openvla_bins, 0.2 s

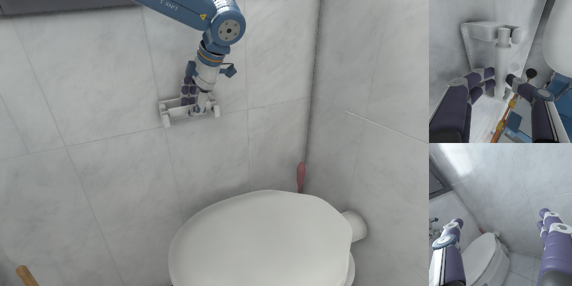R 206 133 0, 64 -35 68, 73 57 -39, 126, tips 0 -75 146, 12 74 147, -12 74 147. L -62 -96 647, -35 59 73, 32 80 -50, 16, tips 0 17 145, 12 -16 146, -12 -15 146. Camera 526, -9 -88 -47

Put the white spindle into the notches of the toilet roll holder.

128 128 128 128 128 128 255 128 128 128 128 128 128 128 128 128 128 133 131 128 128 128 2 128 128 128 128 128 128 128 128 128
